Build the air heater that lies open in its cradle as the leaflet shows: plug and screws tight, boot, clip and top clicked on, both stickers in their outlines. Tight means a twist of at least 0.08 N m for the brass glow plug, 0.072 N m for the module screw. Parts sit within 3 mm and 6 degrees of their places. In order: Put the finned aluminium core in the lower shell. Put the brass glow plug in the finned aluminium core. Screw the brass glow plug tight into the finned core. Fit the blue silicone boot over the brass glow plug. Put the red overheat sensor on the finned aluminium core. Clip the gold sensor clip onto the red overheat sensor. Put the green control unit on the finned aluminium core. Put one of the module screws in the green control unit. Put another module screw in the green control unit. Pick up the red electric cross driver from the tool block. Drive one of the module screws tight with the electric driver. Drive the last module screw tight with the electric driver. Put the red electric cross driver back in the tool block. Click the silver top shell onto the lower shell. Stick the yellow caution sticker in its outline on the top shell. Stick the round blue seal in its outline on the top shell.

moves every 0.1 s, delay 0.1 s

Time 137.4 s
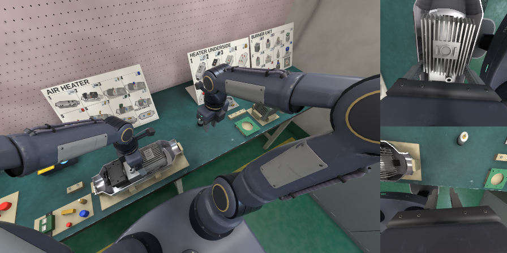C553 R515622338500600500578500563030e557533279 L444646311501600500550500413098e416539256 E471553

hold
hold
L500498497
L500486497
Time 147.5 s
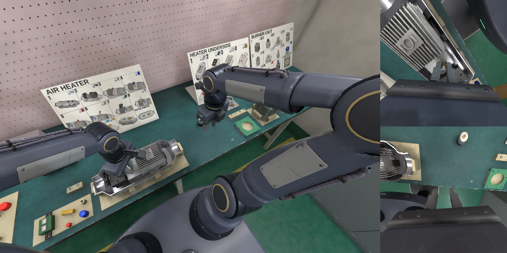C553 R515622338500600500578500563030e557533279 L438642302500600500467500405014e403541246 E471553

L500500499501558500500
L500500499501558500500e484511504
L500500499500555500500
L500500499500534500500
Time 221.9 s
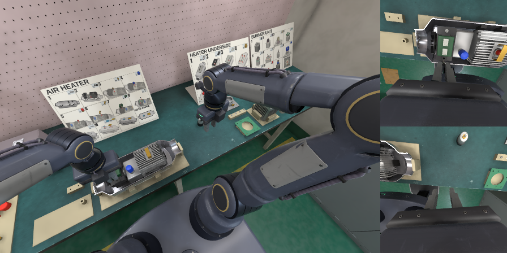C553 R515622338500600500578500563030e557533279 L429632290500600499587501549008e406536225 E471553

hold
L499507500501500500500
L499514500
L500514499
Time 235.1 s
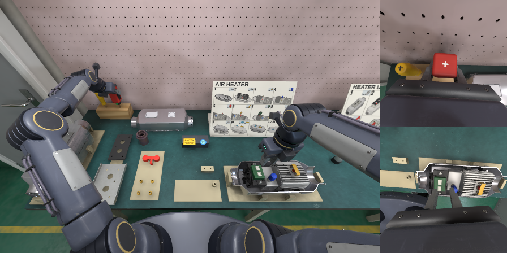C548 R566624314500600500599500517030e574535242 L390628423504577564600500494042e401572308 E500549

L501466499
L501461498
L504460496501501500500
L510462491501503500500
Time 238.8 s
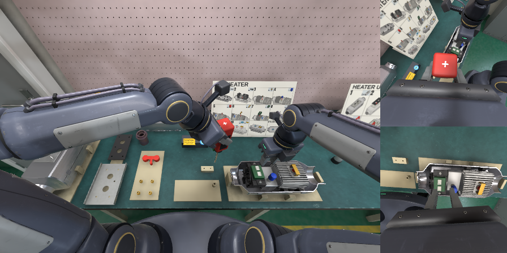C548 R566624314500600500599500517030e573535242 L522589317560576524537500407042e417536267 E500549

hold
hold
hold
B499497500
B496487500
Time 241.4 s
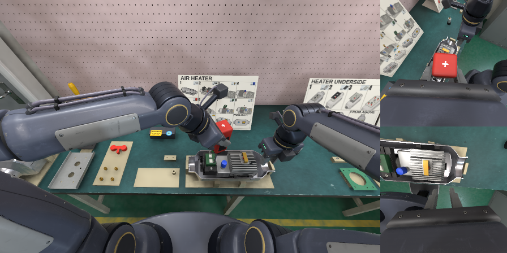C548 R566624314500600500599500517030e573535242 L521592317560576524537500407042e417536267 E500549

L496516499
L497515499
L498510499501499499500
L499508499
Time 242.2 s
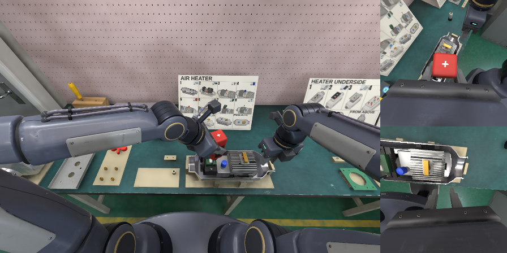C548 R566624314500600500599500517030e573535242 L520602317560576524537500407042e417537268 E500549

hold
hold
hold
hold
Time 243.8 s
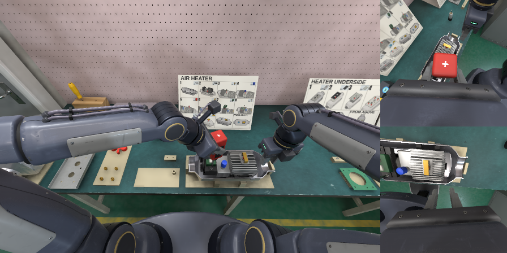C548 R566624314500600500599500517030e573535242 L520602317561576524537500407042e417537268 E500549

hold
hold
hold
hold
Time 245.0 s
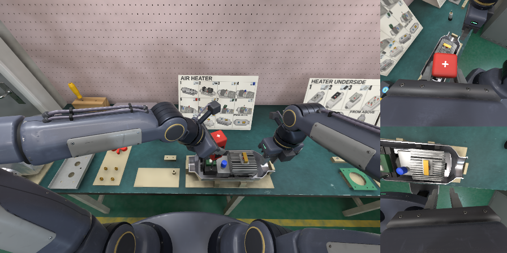C548 R566624314500600500599500517030e573535242 L520602317561576525537500407042e417537268 E500549

L499504500
hold
hold
L499504499
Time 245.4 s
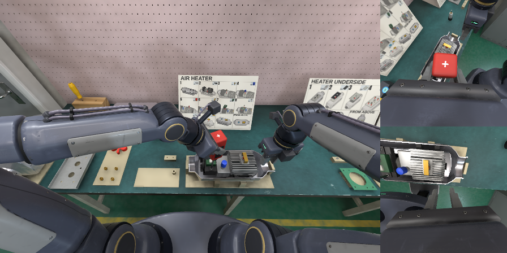C548 R566624314500600500599500517030e573535242 L520603317561576524537500407042e417537269 E500549

hold
hold
hold
L499504499
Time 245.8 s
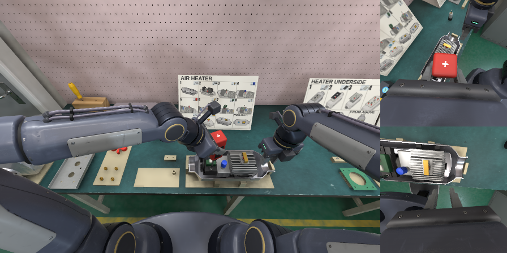C548 R566624314500600500599500517030e573535242 L519603317561576524537500407042e417537269 E500549

hold
hold
L499504499
hold
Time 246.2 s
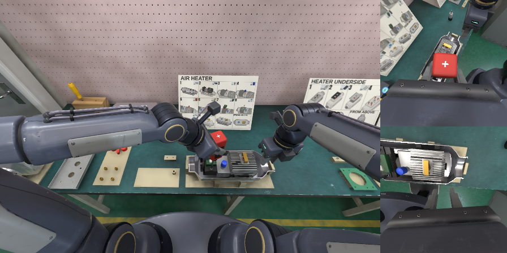C548 R566624314500600500599500517030e573535242 L520603317561576525538500407042e417537268 E500549

hold
hold
L499504499
hold
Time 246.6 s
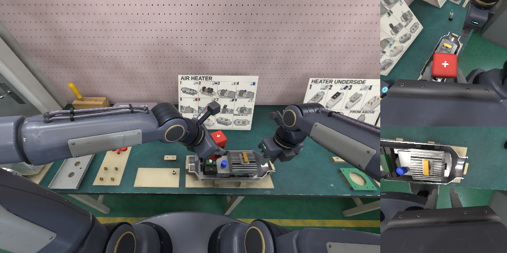C548 R566624314500600500599500517030e573535242 L519603318561576525538500408042e417537268 E500549

hold
hold
hold
L499501498
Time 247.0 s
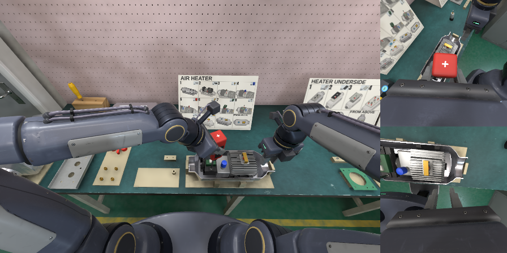C548 R566624314500600500599500517030e573535242 L519603318560576525540499408042e417537268 E500549

L499499499
hold
hold
hold
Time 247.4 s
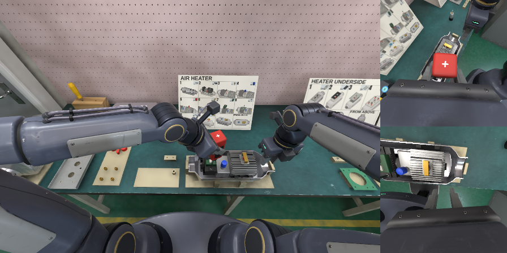C548 R566624314500600500599500517030e573535242 L519603318560576525539500408042e417537268 E500549

hold
hold
L499498499501498500500
L499497499501496500500
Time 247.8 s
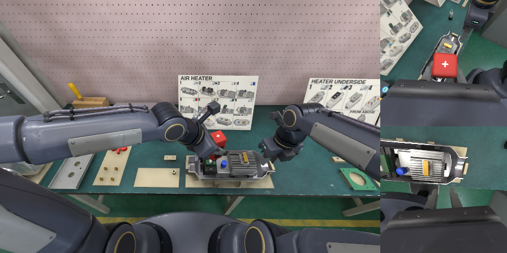C548 R566624314500600500599500517030e573535242 L519603317560576524538500407042e417537268 E500549

L499494499
L499489499
L499482499500499500500
L500477500
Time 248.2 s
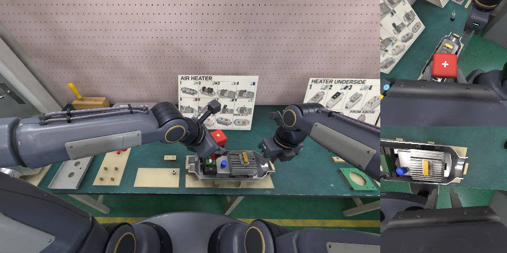C548 R566624314500600500599500517030e573535242 L519601317559576527541500409042e417536266 E500549

L500476506500499500500
L499479513500498500500
L499487524500496500500
L500496531500495499500
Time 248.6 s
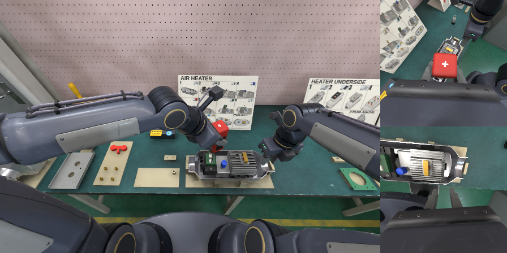C548 R566624314500600500599500517030e573535242 L519592320558576528543500410042e417536266 E500549

L501501535501495499500
L500504532501495500500
L500509521
L499514510500498500500
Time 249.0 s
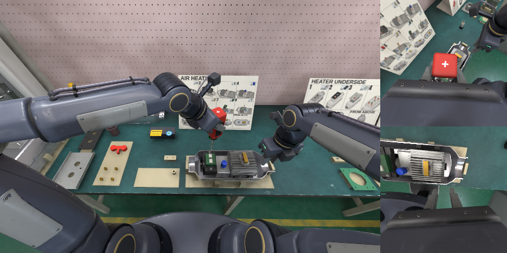C548 R566624314500600500599500517030e573535242 L519592334557576532549500413042e419538275 E500549

L499511502
hold
hold
hold
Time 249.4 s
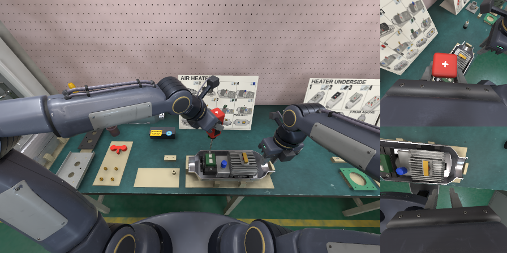C548 R566624314500600500599500517030e573535242 L519597337556576533550500414042e420538278 E500549

hold
hold
hold
hold
hold
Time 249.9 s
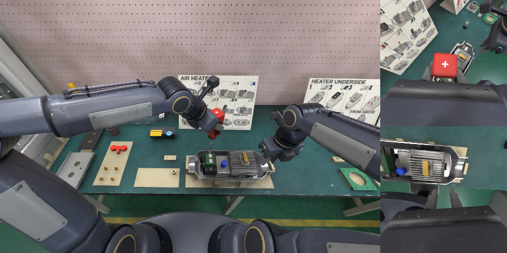C548 R566624314500600500599500517030e573535242 L519597337556576533550500414042e420538278 E500549

hold
hold
L499505498
L499510498499500500500
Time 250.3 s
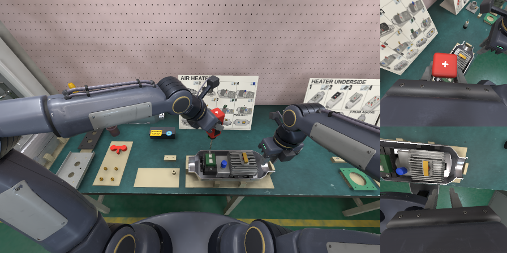C548 R566624314500600500599500517030e573535242 L519597337556576533550500414042e420538278 E500549

L499511498
L500509499
L500507499
L499506498
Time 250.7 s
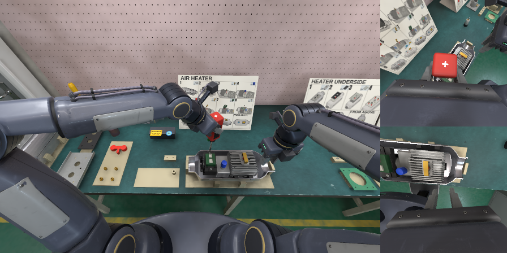C548 R566624314500600500599500517030e573535242 L519602337556577532550500414042e421539279 E500549

L499505498
hold
hold
hold
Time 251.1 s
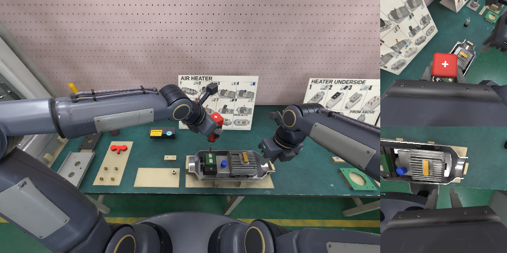C548 R566624314500600500599500517030e573535242 L519602337556576533550500414042e421539279 E500549

hold
hold
hold
hold
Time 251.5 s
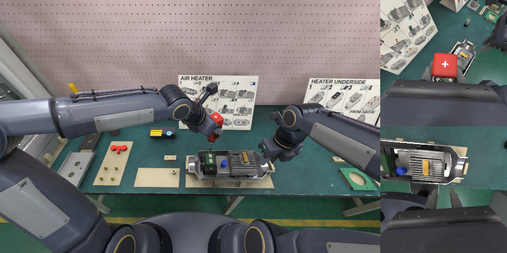C548 R566624314500600500599500517030e573535242 L519602337556576533550500414042e421539279 E500549

hold
hold
hold
hold
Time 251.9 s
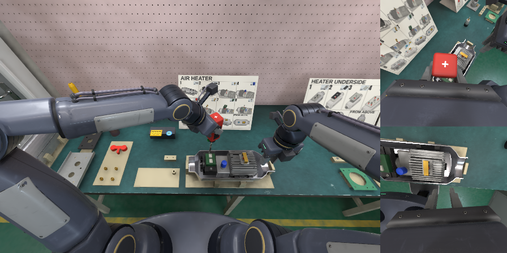C548 R566624314500600500599500517030e573535242 L519602337556576533550500414042e421539279 E500549

hold
hold
hold
L500504498
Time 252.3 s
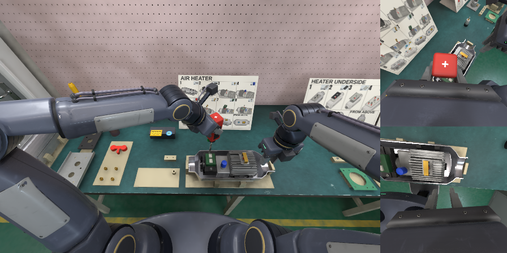C548 R566624314500600500599500517030e573535242 L519602337556576533550500414042e421539279 E500549

hold
hold
L499504499
hold
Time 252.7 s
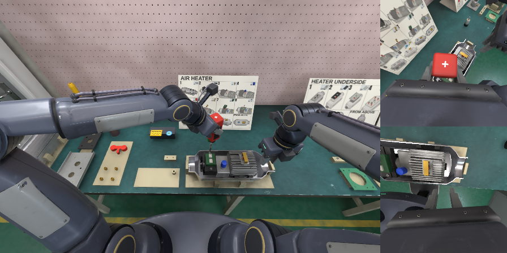C548 R566624314500600500599500517030e573535242 L519602337556576533550500414042e421539279 E500549

hold
hold
hold
hold
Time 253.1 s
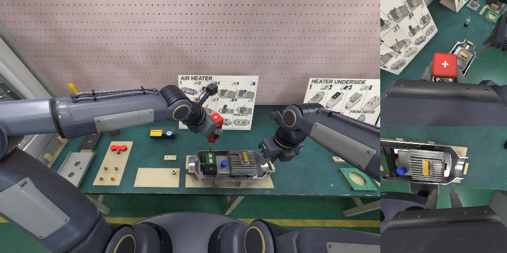C548 R566624314500600500599500517030e573535242 L519602337556576533550500414042e421539279 E500549

hold
L500504498
hold
hold
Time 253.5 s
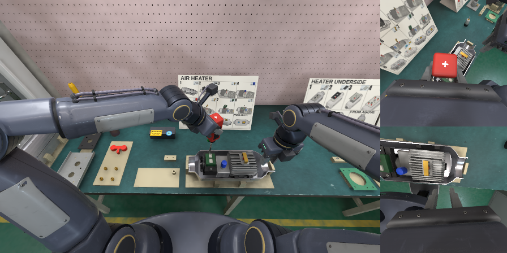C548 R566624314500600500599500517030e573535242 L519602337556576533550500414042e421539279 E500549

L499504499
hold
hold
hold
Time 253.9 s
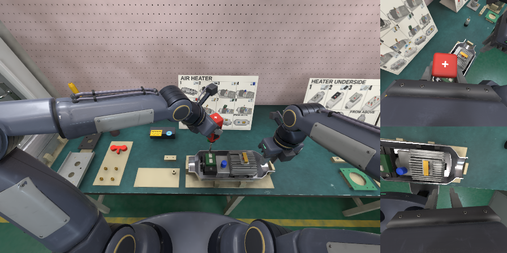C548 R566624314500600500599500517030e573535242 L519602337556576533550500414042e421539279 E500549

hold
hold
L500504498
hold
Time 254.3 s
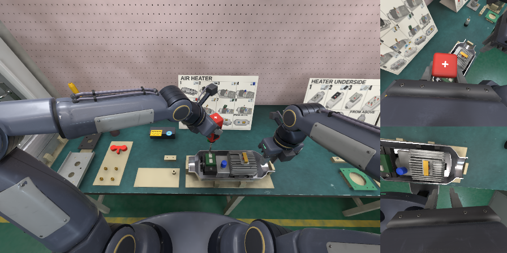C548 R566624314500600500599500517030e573535242 L519603337556576533550500414042e421539279 E500549

hold
L499504499
hold
hold
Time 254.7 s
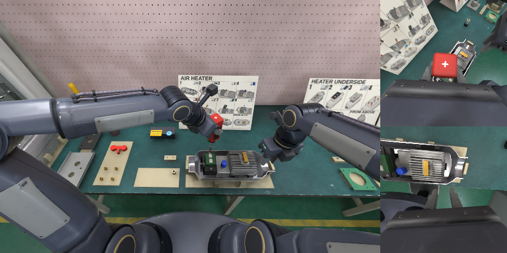C548 R566624314500600500599500517030e573535242 L519603337556576533550500414042e421539279 E500549

hold
hold
hold
L500504499
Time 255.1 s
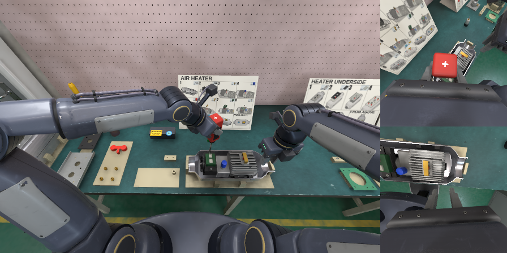C548 R566624314500600500599500517030e573535242 L519603337556576533551500414042e421539279 E500549

hold
hold
hold
hold
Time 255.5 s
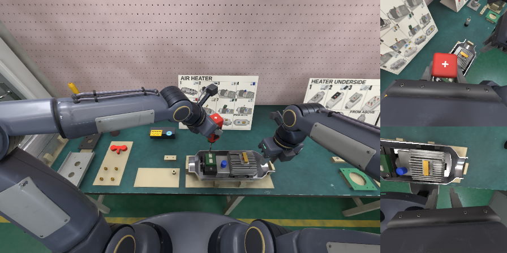C548 R566624314500600500599500517030e573535242 L519603337556576533551500414042e421539280 E500549

hold
hold
L499504498500502500500
hold
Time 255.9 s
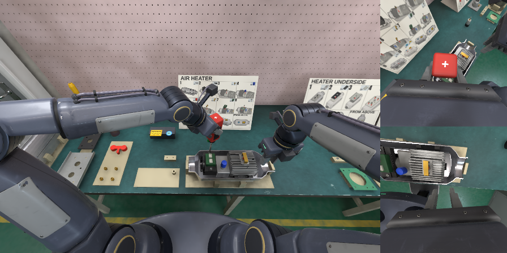C548 R566624314500600500599500517030e573535242 L519603337555576533552500415042e421539279 E500549

L500503498
L500501498
L500499498
L500498498
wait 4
L499498498500500500500
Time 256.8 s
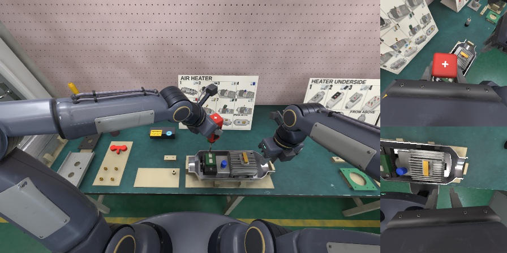C548 R566624314500600500599500517030e573535242 L519603337556576533551500414042e421539279 E500549

L499497499500498500500
L499493499
L499488499
L499479498
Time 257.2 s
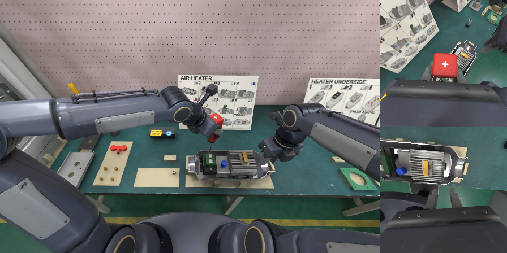C548 R566624314500600500599500517030e573535242 L519602337555576534553500415042e421538278 E500549

L499475498
L499469499500502500500
L500468498500504500500
L499479499
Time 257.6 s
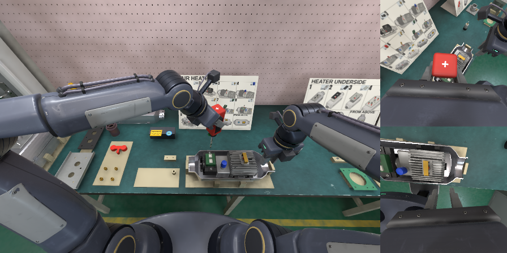C548 R566624314500600500599500517030e573535242 L519591337555576533551500414042e420538276 E500549

hold
hold
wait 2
L500499498
hold
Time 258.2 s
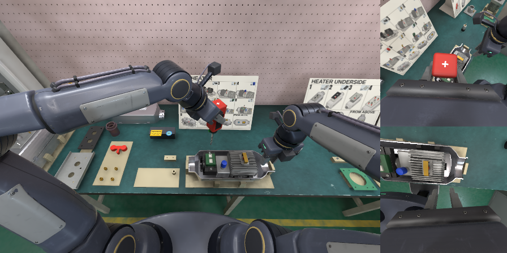C548 R566624314500600500599500517030e573535242 L519588337556576532550500413042e420538276 E500549

hold
hold
B501503500
B504513499
B508527498
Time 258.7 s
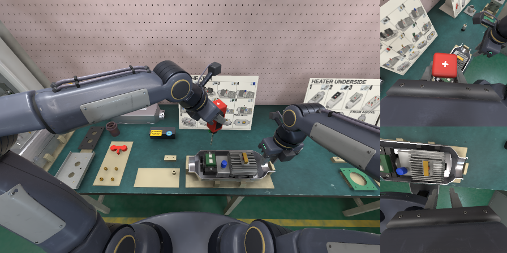C548 R565624314500600500599500517030e573535242 L519588337556577532550500413042e420538276 E500549

B513542497
B516552497
B518559496
B518559496
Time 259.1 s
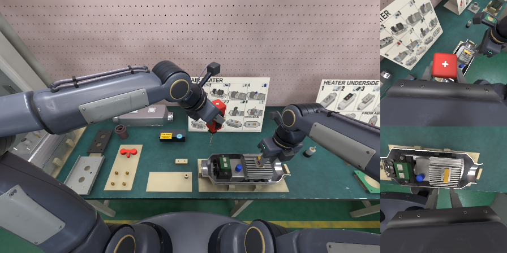C548 R565624314500600500599500517030e576535241 L519588337556576532550500413042e423538275 E500549

B518558496
B516552497
B513542498
B509529498
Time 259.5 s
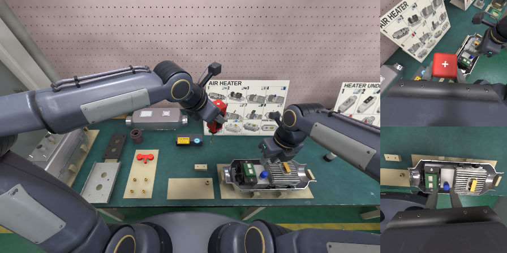C548 R566624314500600500599500517030e577535241 L520588336556576532550499413042e423538275 E500549

B505515499
hold
L503499498
hold
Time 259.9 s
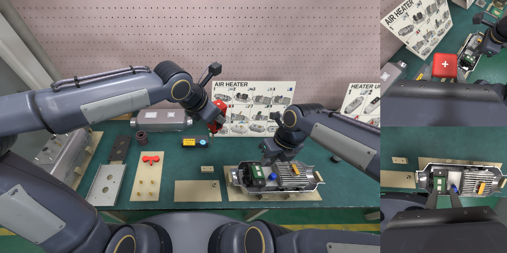C548 R566624314500600500599500517030e573535242 L520588336556576532550500413042e420538276 E500549

hold
L487500507500498500500
L475502515500495500500
L462504524500492500500
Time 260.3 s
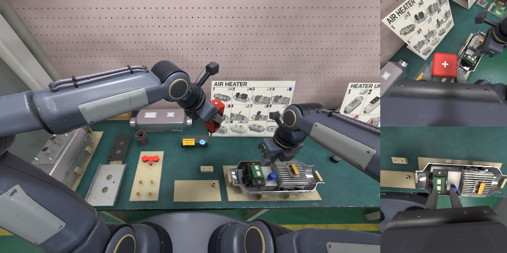C548 R566624314500600500599500517030e573535242 L516588339555577533552500414042e420538275 E500549

L453506530500489500500
L447507534500488500500
L446507533500488500500
L446507534501488500500
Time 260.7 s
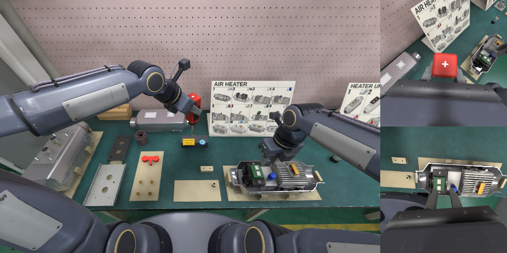C548 R566624314500600500599500517030e573535242 L497591351550577540564499423042e416538270 E500549

L446507534501488500500
L447506534500489500500
L445506535500488500500
L445507535500488500500
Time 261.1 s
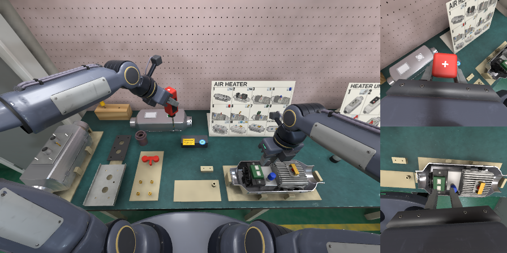C548 R566624314500600500599500517030e573535242 L475595366543576548575499434042e413539269 E500549

L447507534500488500500
L447507534500488500500
L447506533501488501500
L446506534501488501500
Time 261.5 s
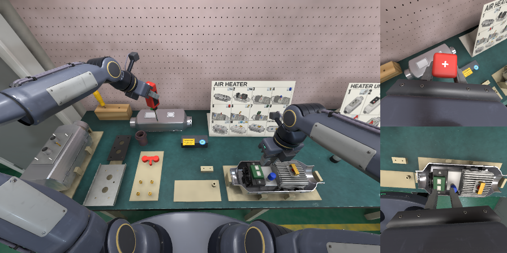C548 R566624314500600500599500517030e573535242 L453598380534577554585499448042e410541274 E500549

L448506533500489500500e489514520
L447507534500488500500
L447507533501488500500
L446506534501488500500
